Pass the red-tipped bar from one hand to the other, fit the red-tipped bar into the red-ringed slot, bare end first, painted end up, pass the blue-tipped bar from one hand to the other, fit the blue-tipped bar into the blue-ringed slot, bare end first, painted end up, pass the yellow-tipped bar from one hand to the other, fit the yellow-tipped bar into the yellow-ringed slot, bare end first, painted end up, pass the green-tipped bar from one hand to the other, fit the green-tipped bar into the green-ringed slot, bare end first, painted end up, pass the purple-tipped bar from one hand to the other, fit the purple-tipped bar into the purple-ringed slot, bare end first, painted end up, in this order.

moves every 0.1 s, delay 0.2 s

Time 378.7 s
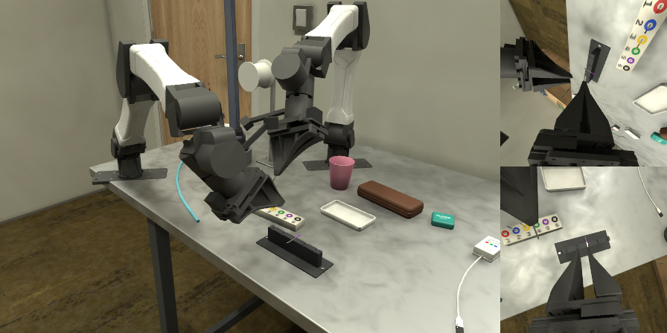C524 R514588403558579517562470427014 L514583422496581441570545556000

R499502498 L502521509512492486500
R499501499 L503519510511492485500
L504517511510493484500
R500501500500500500500 L505516511509494484500
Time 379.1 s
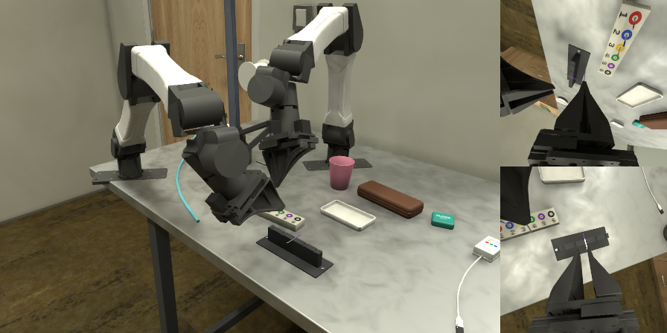C524 R514588402557581516562470428014 L514591426515588456570522568000

L505515511508495485500
L505515511506496488500
L504513509503497492500
L502510506
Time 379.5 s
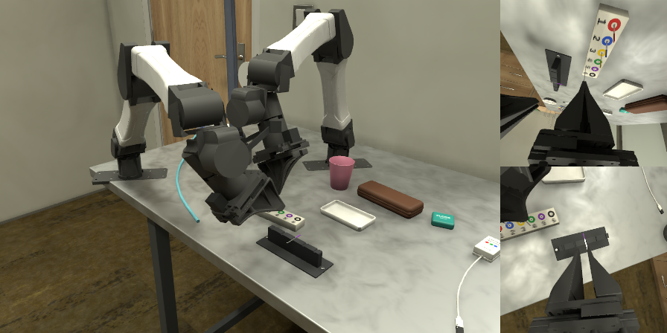C524 R514588402557581516562470428014 L516597430534588467568502574000

L501506503
hold
hold
hold
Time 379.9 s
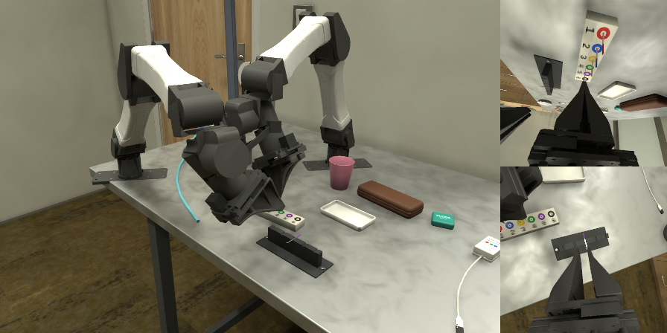C524 R514588402557581516562470428014 L516599432537587468567499574000

L505502499
L508503499
L508503500
L505503499
L503504499
